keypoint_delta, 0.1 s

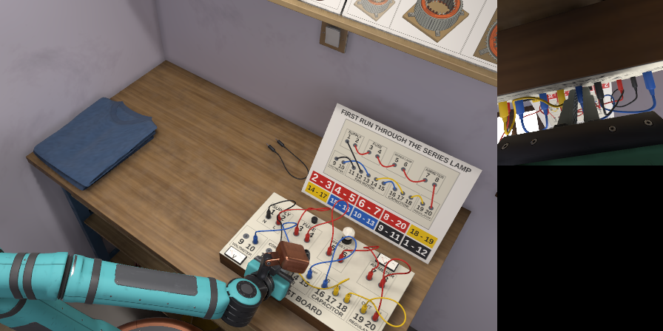R 94 1080 612, 54 45 71, -79 0 61, 11. Camera 1153, 0 75 66, 100 1 0

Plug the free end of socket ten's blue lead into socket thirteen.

R500500500512499491488500509
